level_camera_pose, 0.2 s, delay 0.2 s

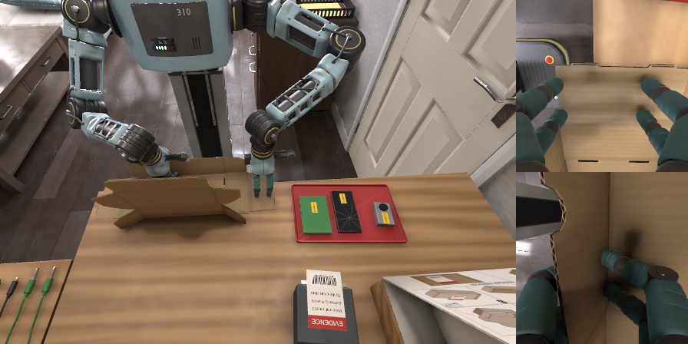R -277 658 505, 6 95 32, 7 32 -95, 0, tips 18 -8 129, 19 6 128, -19 8 129, -19 -6 130. L 12 656 469, 0 100 0, 8 0 -100, 74, tips 19 45 131, 19 -45 131, -19 -45 131, -19 45 131. Base. Camera 1478, 0 79 61, 100 0 0
R431665376506595532507532405000t500500500i500500500m500500500r500500500 L503664367500600500508500400074t500500500i500500500m500500500r500500500 B500500500

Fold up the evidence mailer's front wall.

R431665376506593537507537407000t500517490i500477486m500475485r500526483 L503662367500600500508500400076t500501500i500499500m500499500r500501500
